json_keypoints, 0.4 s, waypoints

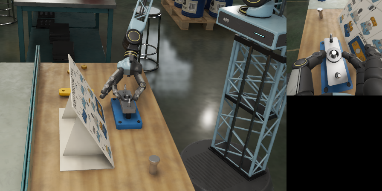R 700 -56 98, 46 65 -60, 82 -57 1, 48, tips 0 -38 176, 30 100 175, 0 34 178, -30 107 171. Camera 1528 1166 928, -52 -70 -49, -83 56 9
{"arm": {"points": [645.1, -134.2, 169.5, 672.3, -36.3, 97.1, 728.3, -74.9, 97.9], "thumb": [0.0, -37.6, 175.9], "index": [30.3, 99.8, 174.7], "middle": [0.0, 33.8, 177.9], "ring": [-30.3, 106.6, 171.2]}}

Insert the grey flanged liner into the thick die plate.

{"arm": {"points": [642.7, -136.3, 215.9, 672.5, -36.8, 141.5, 737.3, -95.6, 140.3], "thumb": [0.0, -46.5, 176.0], "index": [30.3, 120.4, 160.8], "middle": [0.0, 43.8, 177.9], "ring": [-30.3, 121.3, 159.8]}}
